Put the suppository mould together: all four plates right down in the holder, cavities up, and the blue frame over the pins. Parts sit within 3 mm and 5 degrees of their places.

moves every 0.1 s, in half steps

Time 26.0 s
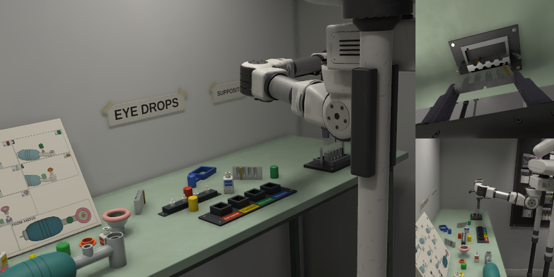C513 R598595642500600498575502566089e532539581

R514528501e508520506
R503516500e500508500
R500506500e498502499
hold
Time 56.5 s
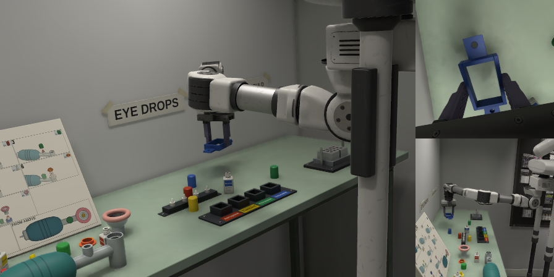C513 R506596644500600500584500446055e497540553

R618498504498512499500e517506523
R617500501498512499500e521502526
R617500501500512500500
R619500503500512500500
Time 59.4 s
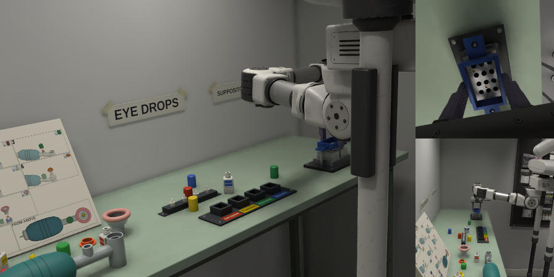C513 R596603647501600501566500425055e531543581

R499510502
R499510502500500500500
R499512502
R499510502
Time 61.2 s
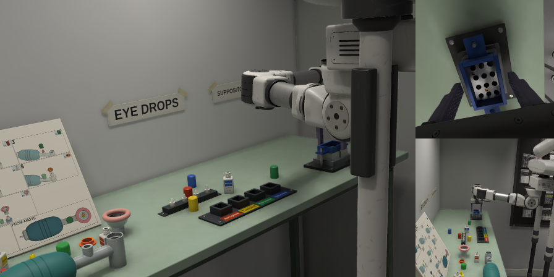C513 R596606647501600500566500425076e531544581

R499480502
R499462502502500501500
R497442500
R498430499
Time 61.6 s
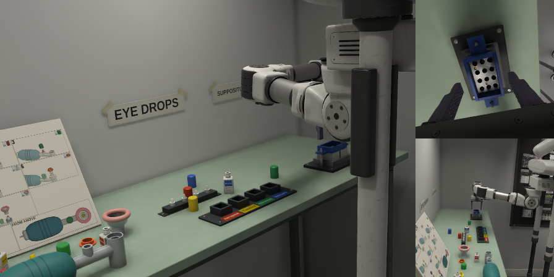C513 R595598647500600501566501425076e531540581

R500428500
R500436500
R500450500
R500468500
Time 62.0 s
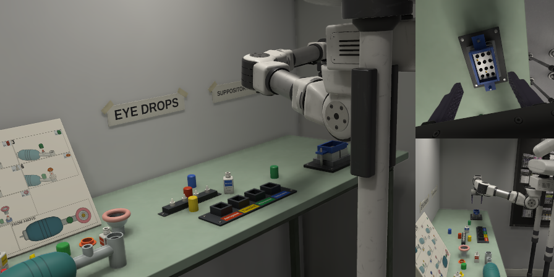C513 R595585647500600501566501425076e532533580

R500486500
hold
hold
hold
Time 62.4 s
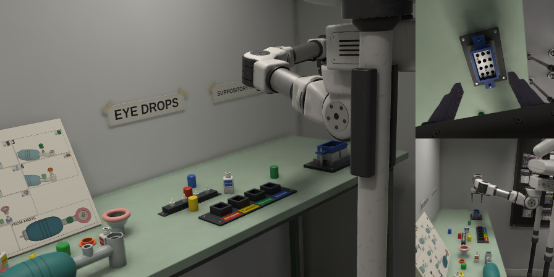C513 R595582647500600501566501425076e532532580

hold
hold
hold
hold
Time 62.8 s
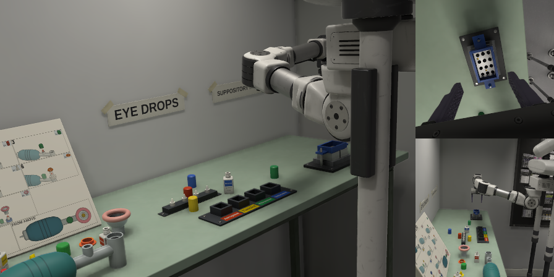C513 R595583647500600501566501425076e532532580

hold
hold
hold
hold
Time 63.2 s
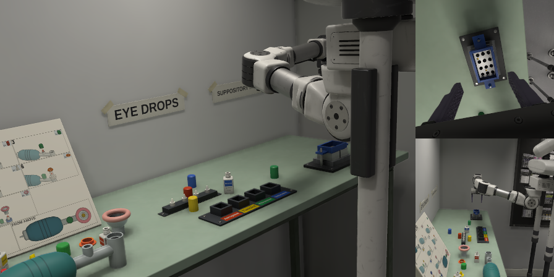C513 R595583647500600501566501425076e532532580

done
